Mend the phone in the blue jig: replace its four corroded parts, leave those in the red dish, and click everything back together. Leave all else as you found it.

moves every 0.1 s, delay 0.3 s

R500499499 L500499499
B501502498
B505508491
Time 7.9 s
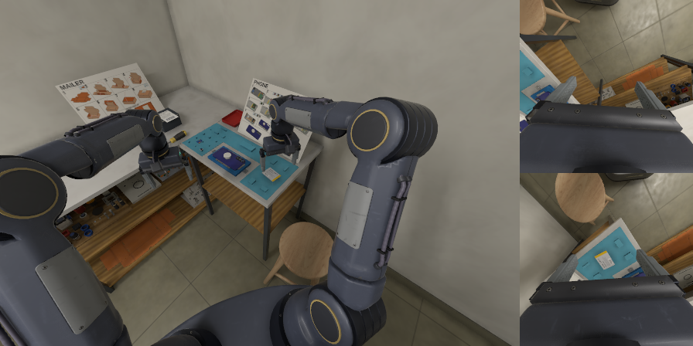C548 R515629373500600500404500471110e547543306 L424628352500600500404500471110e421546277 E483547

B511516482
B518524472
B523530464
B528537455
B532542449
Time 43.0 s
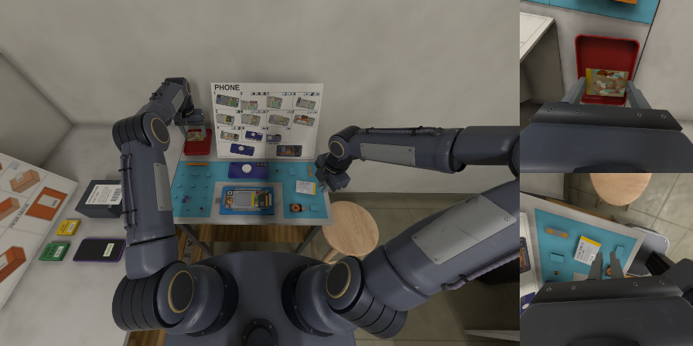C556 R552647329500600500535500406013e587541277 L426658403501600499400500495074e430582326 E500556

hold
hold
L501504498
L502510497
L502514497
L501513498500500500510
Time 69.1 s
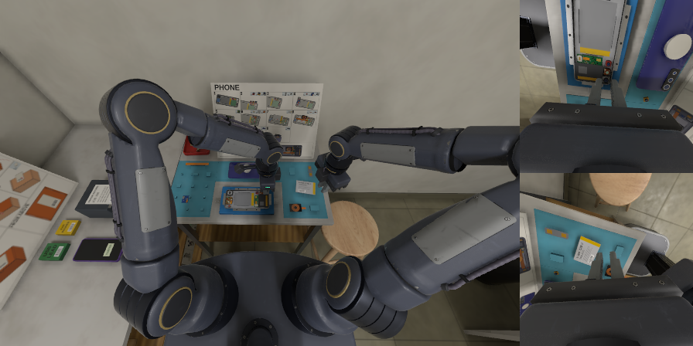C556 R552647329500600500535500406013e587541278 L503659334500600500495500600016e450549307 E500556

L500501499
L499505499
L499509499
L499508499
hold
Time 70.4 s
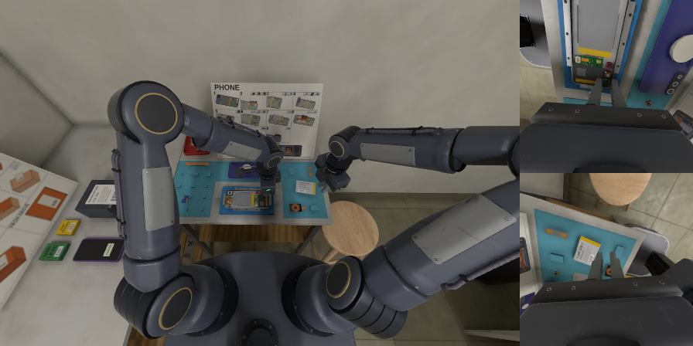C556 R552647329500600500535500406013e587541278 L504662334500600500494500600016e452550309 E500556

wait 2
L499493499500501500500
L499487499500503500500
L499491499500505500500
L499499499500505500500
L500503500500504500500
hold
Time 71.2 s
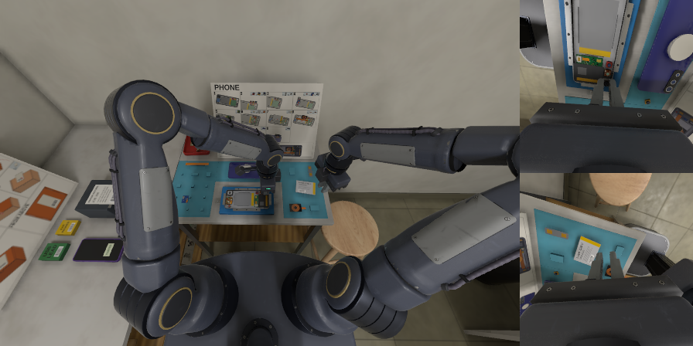C556 R552647329500600500535500406013e587541278 L503660334500600500496500600009e450549308 E500556

hold
L499499499
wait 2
L499503499
L500506499
L500506499
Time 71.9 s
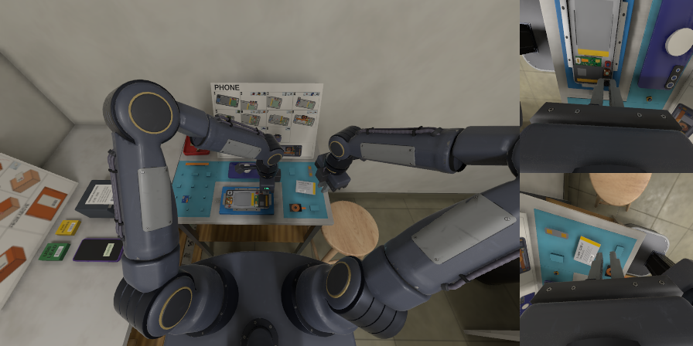C556 R552647329500600500535500406013e587541278 L503660334500600500501500600009e450550308 E500556

L500503499501500500507
L499500499
hold
hold
hold
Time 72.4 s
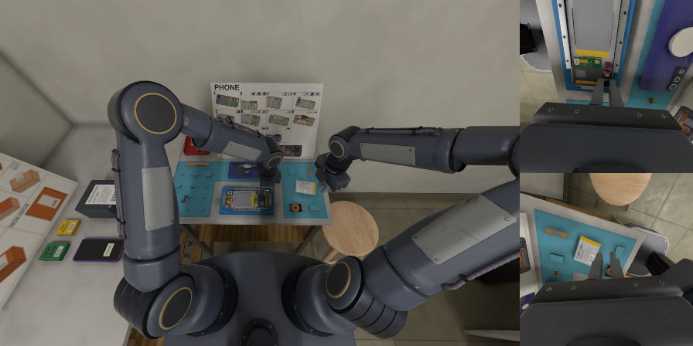C556 R552647329500600500535500406013e587541278 L504662334500600500501500600009e451551309 E500556

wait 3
L499497499
L499495499500500500484
L499495499
hold
hold
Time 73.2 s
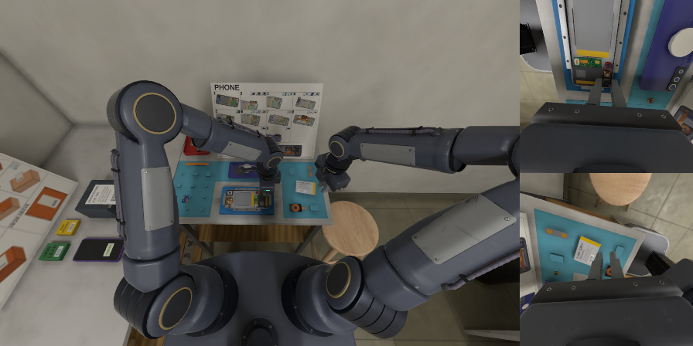C556 R552647329500600500535500406013e587541278 L503662334500600501501499600016e451550309 E500556

L500500500
L500503500
L499507499
L499508499
L499509499
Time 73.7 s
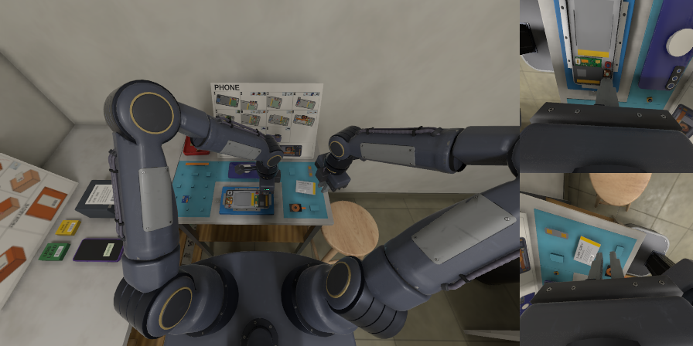C556 R552647329500600500535500406013e587541278 L503661334500600500501500600000e451550308 E500556

hold
hold
hold
hold
L499503498
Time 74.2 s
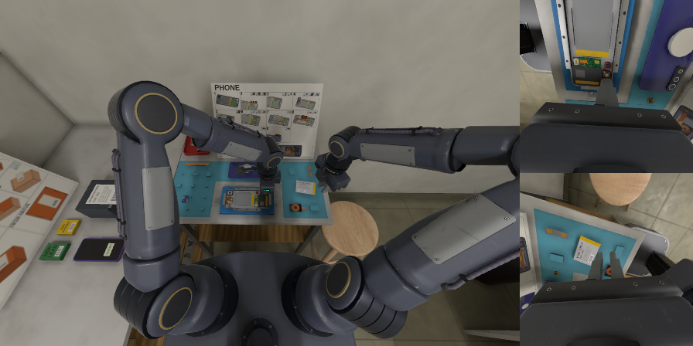C556 R552647330500600500535500406013e587541278 L504662335500600501501499600000e451551310 E500556

L498498498
L493490499498500500500
L487484499497500499514
L488491499497500499500
L492502499
L497505499
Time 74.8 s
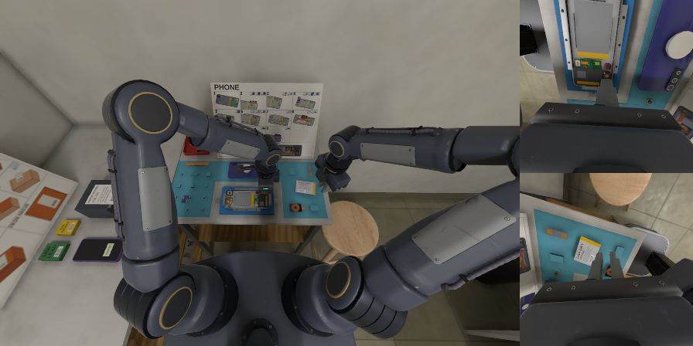C556 R552647329500600500535500406013e587541278 L502660334500600499501501600000e450550308 E500556

hold
hold
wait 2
L500503499
L500506499
L499507499
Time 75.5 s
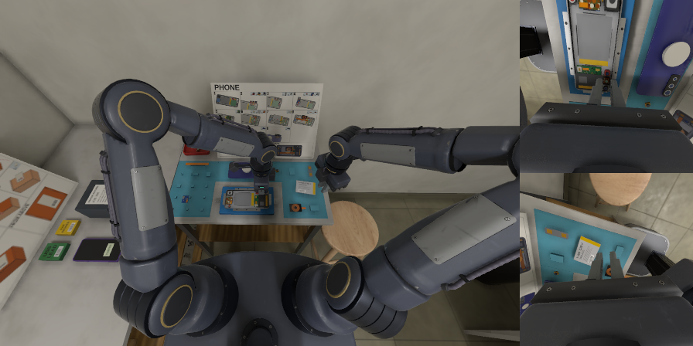C556 R552647329500600500535500406013e587541278 L499660334500600497501503600014e446550308 E500556

L499506499e500505505
hold
hold
hold
L500500499500500500486
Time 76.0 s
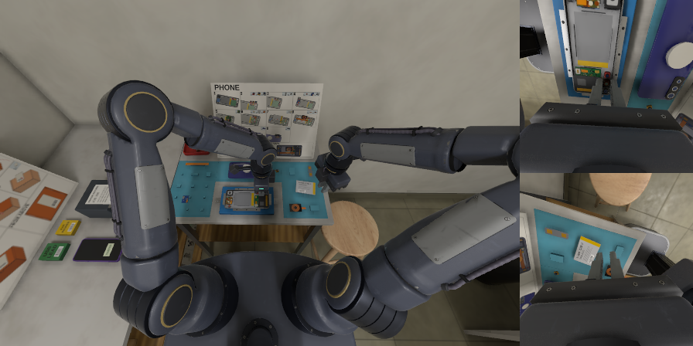C556 R552647329500600500535500406013e587541278 L499663334500600497501503600014e447551310 E500556

hold
hold
hold
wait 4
L499497499
R499499500 L499494499
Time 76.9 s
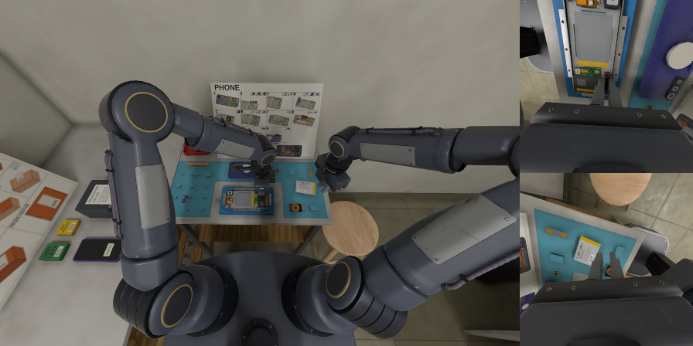C556 R552647329500600500535500406013e587541278 L499663334500600497501503600007e447551310 E500556

R494500504 L498488500
R486502511 L495484502
R475504521 L481482510
R465506530 L466484519500499500500
R458507536 L454489525
R457507537e481525547 L450495527500499500500
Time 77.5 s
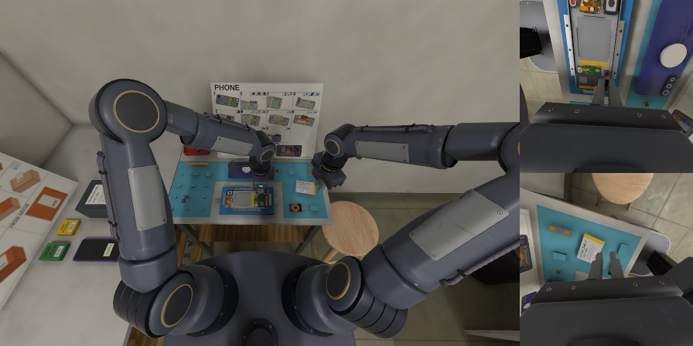C556 R548648333500600500535500406013e587542281 L498658335500600497501503600007e445550308 E500556

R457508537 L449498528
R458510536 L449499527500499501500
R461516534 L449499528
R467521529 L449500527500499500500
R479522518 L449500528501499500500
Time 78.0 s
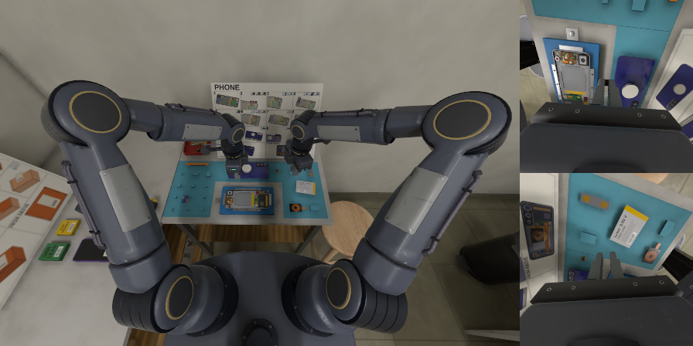C556 R527652351500600500535500407013e579553303 L474654348501600496500504600007e430549305 E500556

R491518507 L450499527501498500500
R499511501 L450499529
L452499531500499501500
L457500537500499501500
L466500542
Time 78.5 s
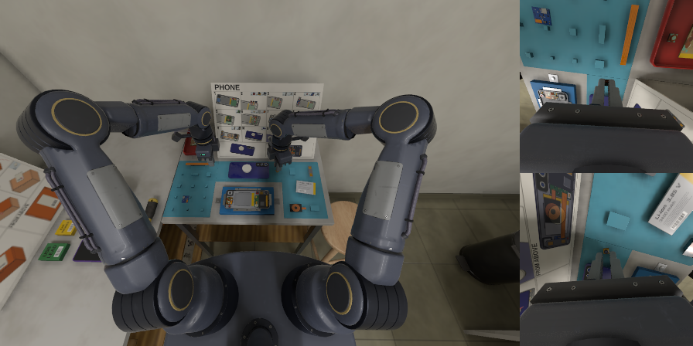C556 R516662362500600500535500406013e568564317 L448654363501600497497503600007e419553304 E500556

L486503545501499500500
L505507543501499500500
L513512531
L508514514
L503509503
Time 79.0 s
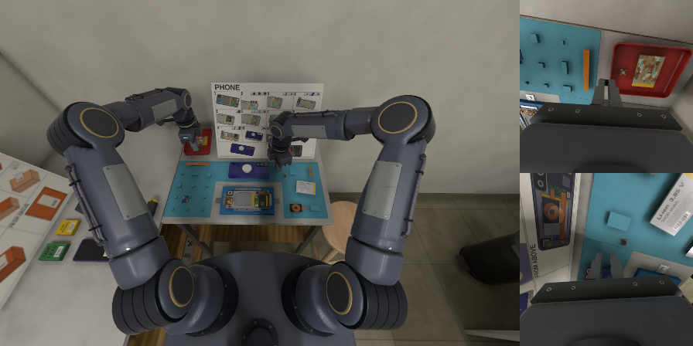C556 R516662362500600500535500406013e568564317 L432655383501600496496504600007e416565312 E500556

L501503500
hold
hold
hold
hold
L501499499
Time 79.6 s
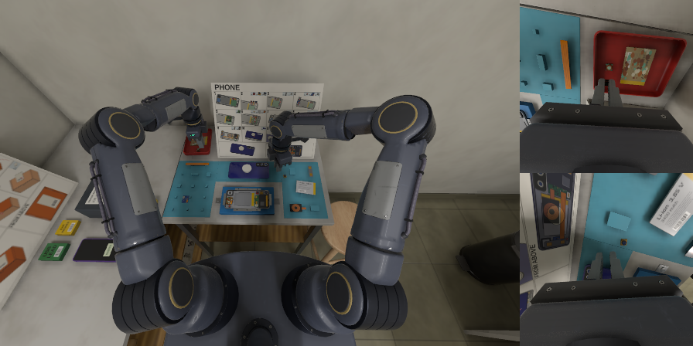C556 R516662362500600500535500406013e568564317 L435660390500600497495503600007e420572319 E500556

hold
L501499499
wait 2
R502494498 L500505499
R505489494500502500500 L500512499
R514490486500506500500 L499515498
R521497480500508500500 L500512499500500500510
R518505483500507500500 L500505499500500500507
R509509491
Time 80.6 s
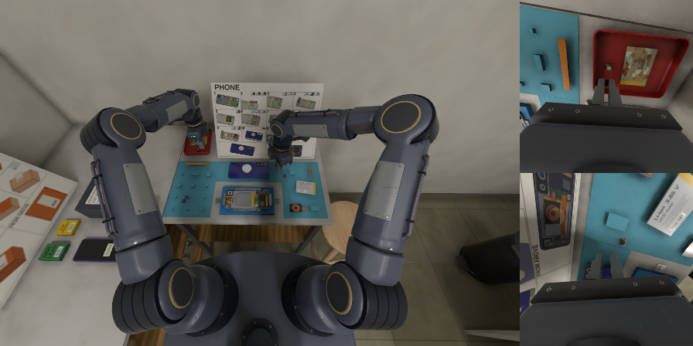C556 R517660361500600500535500406013e568562316 L435662390501600497495503600007e420574320 E500556

R503508497
hold
hold
hold
hold
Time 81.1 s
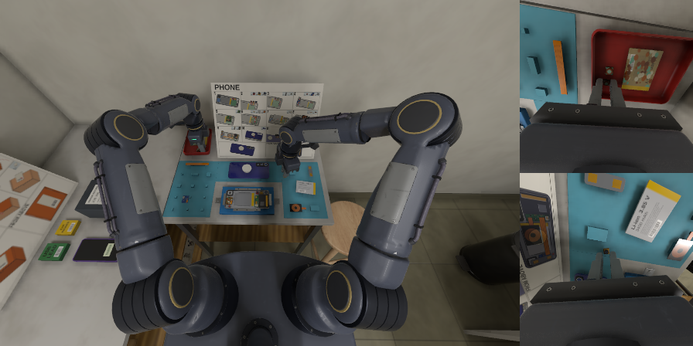C556 R523662355500600500526500404013e572559312 L435665389501600497495503600014e420575321 E500556

hold
R501503499
R501507499
R501509499
R500507499
R500504499
R500501499
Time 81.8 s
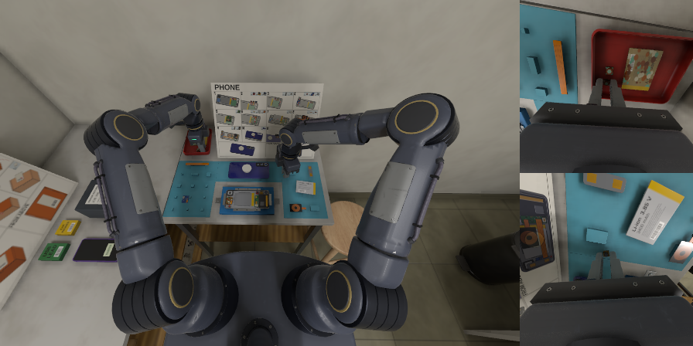C556 R523664355500600500526500404013e572560313 L435665389501600497495503600014e420575321 E500556

hold
R500499499500500500494
hold
hold
hold
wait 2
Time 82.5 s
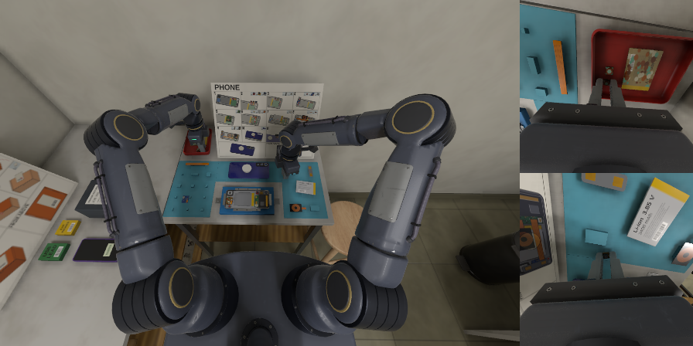C556 R523666355500600500526500404013e572561314 L435665389501600497495503600014e420575321 E500556

R500500499500500500497
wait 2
R500492499
R498483498500501500500
R489473490500504500500
R477470479500507500500
R466477469500511500500e485484491 L500500499
R460490464500513500500
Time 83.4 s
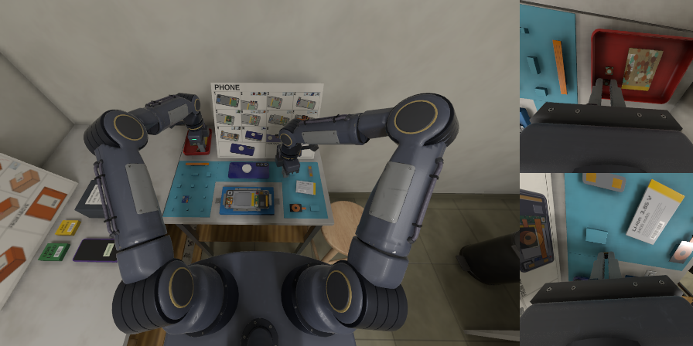C556 R523663355500600500526500403007e572559312 L435665389501600497495503600014e420575320 E500556

R458501462500514500500
R462508466500512500500
R474513477500508500500
R487515488500504500500
R497509496500502501500
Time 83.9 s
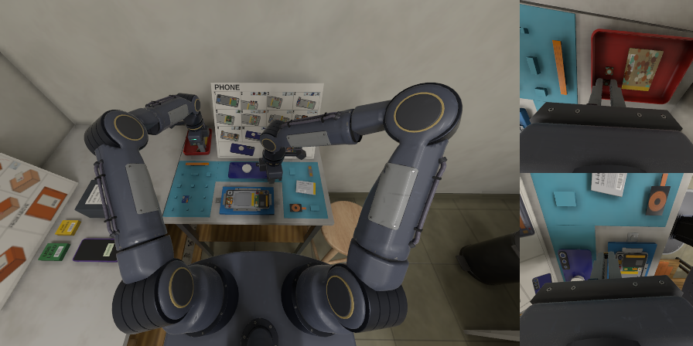C556 R506655340500600500507500400007e563552308 L435665390501600497495503600014e420575321 E500556

hold
hold
hold
hold
hold
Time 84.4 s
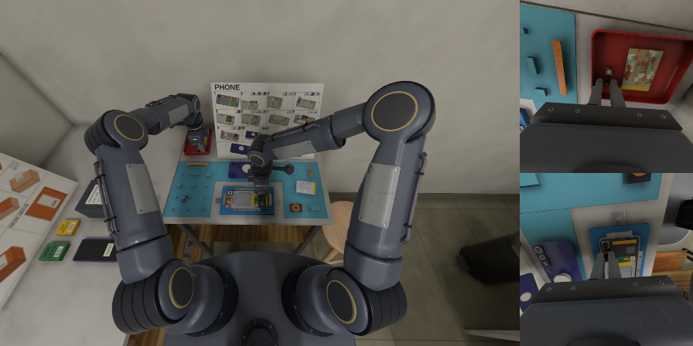C556 R499660334500600500499500400007e556552310 L435666390501600497495503600014e420575321 E500556

hold
R501500499
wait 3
R501503500
R501506500
R500506499
R500502499500500500507
hold
hold
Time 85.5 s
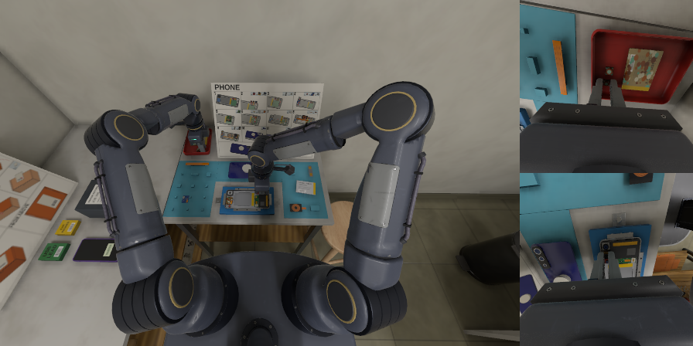C556 R499661334500600500499500400007e556553311 L435666390501600497495503600014e420575321 E500556

hold
hold
hold
R501497499
R501495499500500500486
R501495499
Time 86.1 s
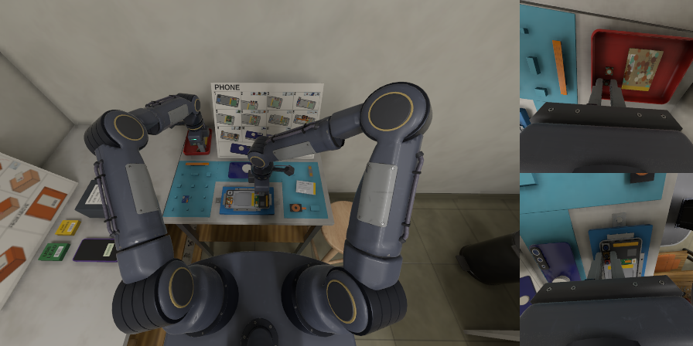C556 R499662334500600500499500400014e556553311 L435666390501600497495503600014e420575321 E500556

hold
R500499499
hold
hold
R501500499
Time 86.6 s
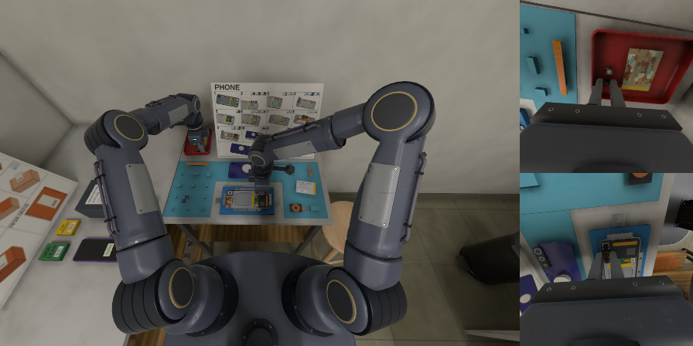C556 R500660334500600500499500400006e556553311 L435666390501600497495503600014e420575321 E500556

R501503499
R501507499
R500509499
R500509499
hold
R500509499
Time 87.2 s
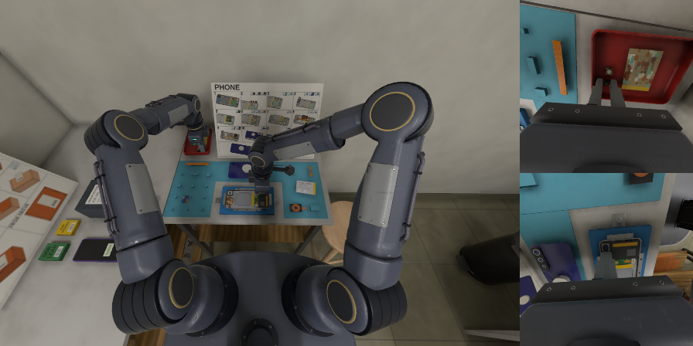C556 R500662334500600500499500400000e556553311 L435666390501600497495503600014e420575321 E500556

hold
hold
R500501499
R501492499500501500540
R506482500500506500540
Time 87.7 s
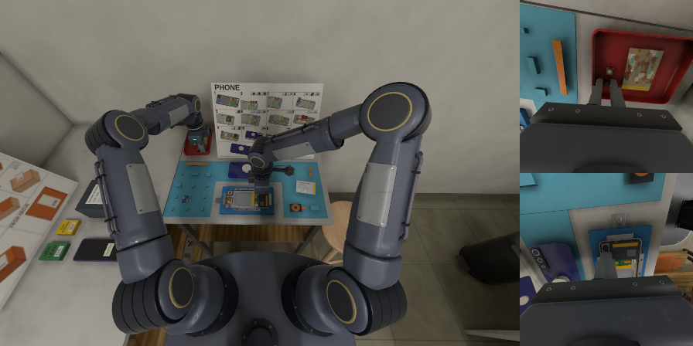C556 R499662334500600500499500400000e555553312 L435666390501600497495503600014e420576321 E500556

R511474500500512500540
R516481501500517500540
R517491502500519500540
R518498502500520500540
R518499502500521500540
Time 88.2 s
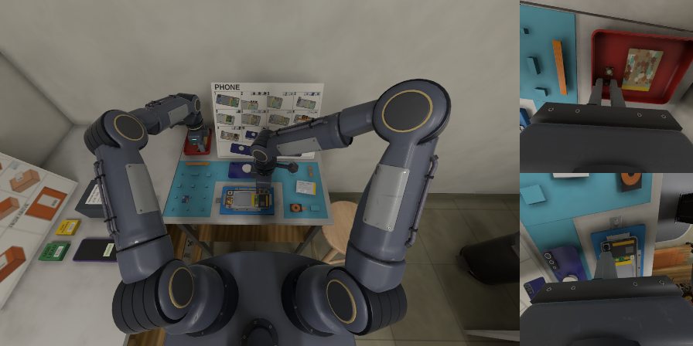C556 R502655334500600500488500401005e558550308 L435665390501600497495503600014e420575321 E500556

R519500502500521500539
R518500502500520500500
R518500502500520500500
R518499502500521500500
R518499501500520500500
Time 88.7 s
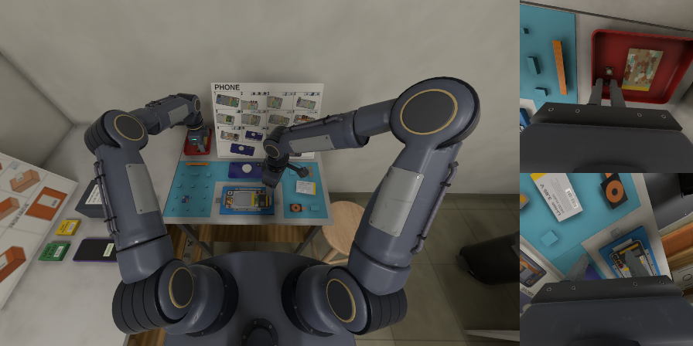C556 R512654336500600500453500412077e562546303 L435665390501600497495503600014e420575321 E500556

R518499502500520500500e508498495
R518500502500520500500
R518500502500520500500
R518499502500520500500
R518499502500520500500
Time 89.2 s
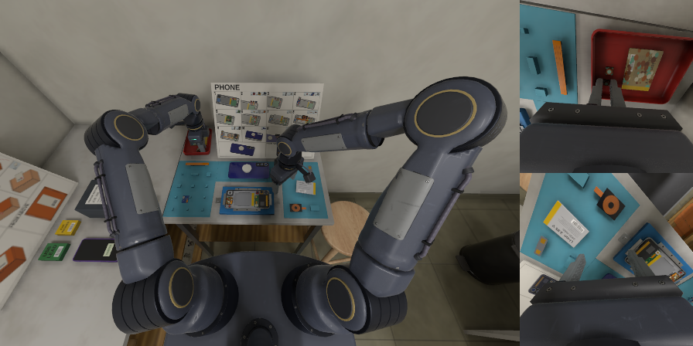C556 R521654337500600500425500434080e565544299 L435665390501600497495503600014e420575321 E500556

R519500502500521500500
R519500502500521500500
R518499502500520500500
R518499501500520499500
R518500501500520499500
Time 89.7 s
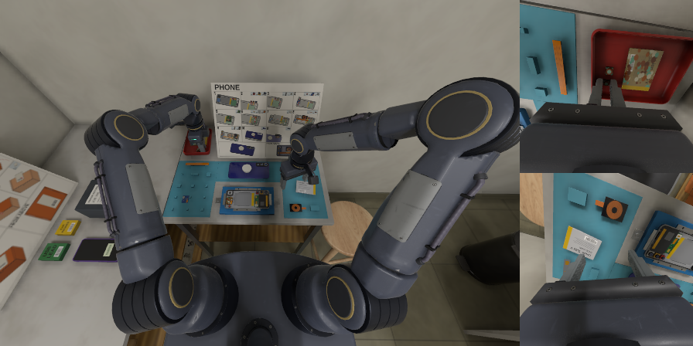C556 R530654339500600500406499466080e568542296 L435666390501600497495503600014e420575321 E500556

R517501502501520500500
R517507502501519500500
R516514501500518500500
R511518500500512500500
R505518500500505500500
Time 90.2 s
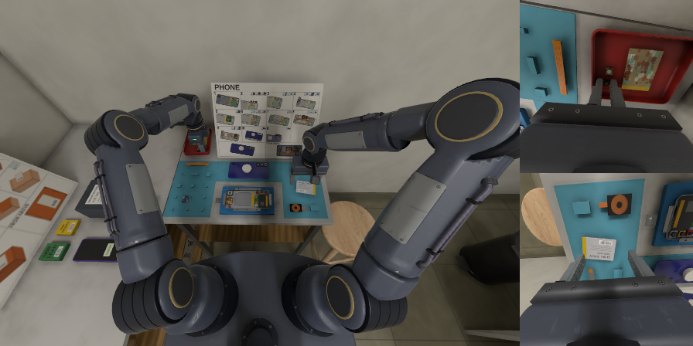C556 R539654340500600500400500502080e570541293 L435666390501600497495503600014e420575321 E500556

R501511500500501500500
R500504499
hold
hold
R500502499
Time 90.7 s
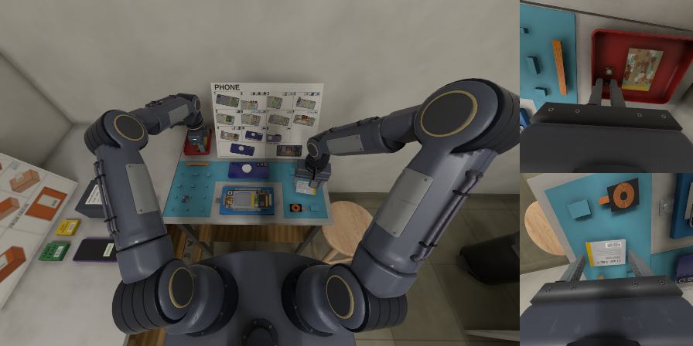C556 R543662341500600500401500516080e569543297 L435666390501600497495503600014e420575321 E500556

R500506499
R500507499
R500506499
hold
hold
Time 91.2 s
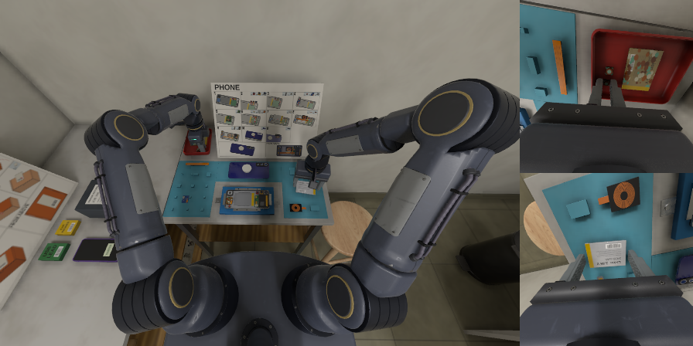C556 R543664340500600500401500516080e569544298 L435665390501600497495503600014e420575321 E500556

hold
R500500499500500500490
hold
hold
hold
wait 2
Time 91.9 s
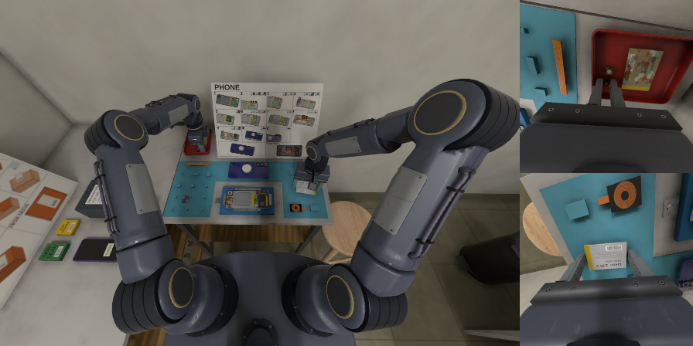C556 R543665340500600500401500516080e568545299 L435666390501600497495503600014e420575321 E500556

R500499500500500500494
hold
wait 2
L500491499
L500482498500499500500
L500472492501495501500
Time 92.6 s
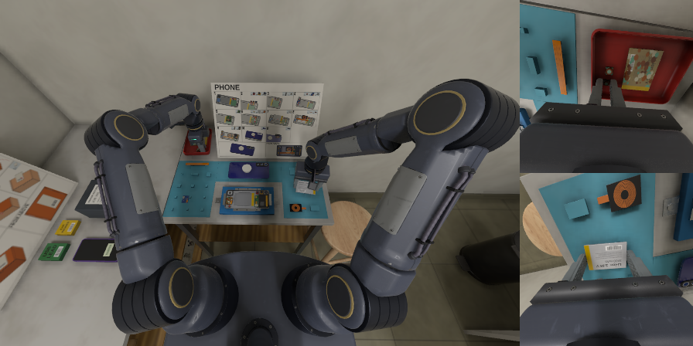C556 R543665341500600500401500516074e568545299 L435666390501600497495503600014e420575321 E500556

L500469484501491501500
L503477476500486501500
L506490471500482501500e496478484
L511499470500481502500
L513499470501480502500
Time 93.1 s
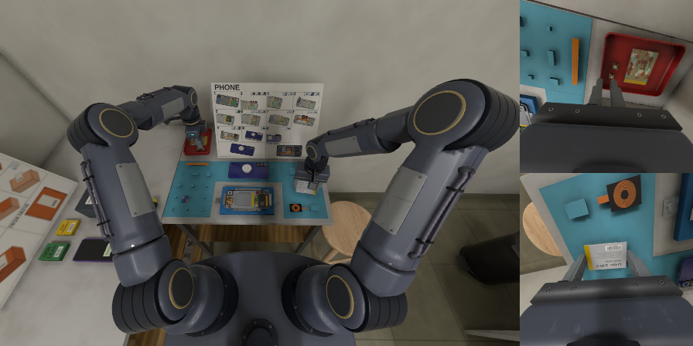C556 R543665341500600500401500516074e568545299 L434655385500600498486502599014e419568316 E500556

L517499470501480501500
L516499470501480501500
L517500472500480501500
L517500471500480501500
L518499471501480501500
